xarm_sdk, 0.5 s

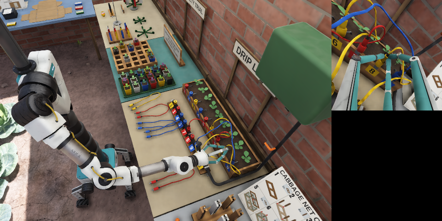R 842 -298 133, 94 26 -24, 30 -94 16, 8, tips 0 -14 198, 9 6 197, 0 7 196. Base. Camera 436 -760 1156, 10 61 -79, 98 -18 -1
arm.set_servo_cartesian([841.9, -298.4, 133.2, 145.6, -73.3, 50.9])
arm.set_gripper_position(40)
arm.move_thumb(0.0, -14.2, 198.5)
arm.move_index(8.7, 5.9, 197.5)
arm.move_middle(-0.1, 6.8, 196.4)
base.move(0.0, 0.0, 0.0)

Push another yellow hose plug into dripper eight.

arm.set_servo_cartesian([841.8, -299.4, 131.7, 146.5, -72.4, 49.7])
arm.set_gripper_position(192)
arm.move_thumb(0.0, -24.9, 199.4)
arm.move_index(20.7, 11.9, 199.9)
arm.move_middle(-27.0, 14.1, 200.4)
base.move(0.0, -0.1, 0.0)
